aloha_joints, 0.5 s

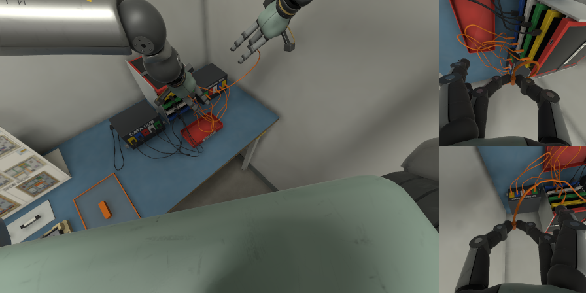R joints 133 47 -124 102 -56 11 33, 649 -241 351, 47 20 -86, -41 91 -1, 3, tips 0 -9 145, 23 77 145, 0 12 147, -23 81 144. L joints 110 21 -103 113 -71 -20 31, 585 16 260, 57 -13 -81, 73 54 42, 3, tips 0 12 144, 23 -78 145, 0 -8 146, -23 -84 143. Torso joints 791. Base. Camera 119 -14 659, 47 -9 -88, -19 -98 0
[1.921, 0.368, -1.795, 1.965, -1.232, -0.348, 0.548, 0.02, 0.000, 0.012, 0.144, 0.023, -0.078, 0.145, 0.000, -0.008, 0.146, -0.023, -0.084, 0.143, 2.317, 0.824, -2.164, 1.784, -0.969, 0.196, 0.573, 0.02, 0.000, -0.009, 0.145, 0.023, 0.077, 0.145, 0.000, 0.012, 0.147, -0.023, 0.081, 0.144, 0.791, 0.000, 0.000, 0.000]

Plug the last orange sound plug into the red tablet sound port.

[2.035, 0.381, -1.840, 2.030, -1.238, -0.253, 1.403, 0.00, 0.000, 0.000, 0.138, 0.023, -0.078, 0.145, 0.000, 0.012, 0.135, -0.023, -0.088, 0.140, 2.154, 0.774, -2.162, 1.729, -0.863, 0.124, 0.521, 0.00, 0.000, 0.006, 0.137, 0.023, 0.077, 0.146, 0.000, -0.012, 0.135, -0.023, 0.081, 0.144, 0.791, 0.000, 0.000, 0.000]
